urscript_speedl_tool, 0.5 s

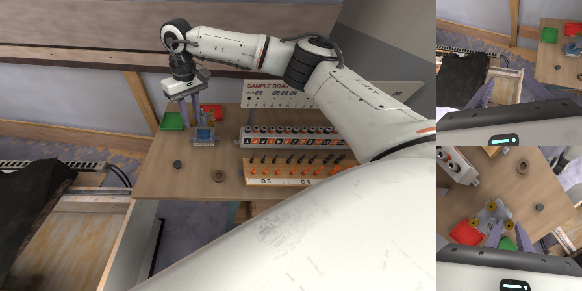R -97 356 416, -1 100 0, -77 0 -64, 34. L -447 166 125, -14 87 48, 96 -1 29, 85. Base. Head -26 50. Camera 490, 0 77 64, 100 0 0

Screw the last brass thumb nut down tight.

speedl(in_tool([0.000, -0.001, 0.000, 0.00, 0.00, -0.27]), a=5) # right
rq_move(255) # right
speedl(in_tool([0.000, 0.000, 0.000, 0.00, 0.00, 0.00]), a=5) # left
rq_move(87) # left
set_base([0.000, 0.000, 0.000])
set_head([0.00, 0.00])
